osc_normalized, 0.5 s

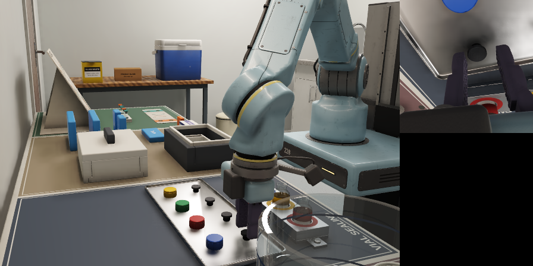R 517 382 27, 0 -1 -100, 0 -100 1, 28. Camera 778 871 308, -33 -91 -23, -94 34 1

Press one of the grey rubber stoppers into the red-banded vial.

[0.002, -0.007, -0.008, 0.000, 0.000, 0.000, 0.99]
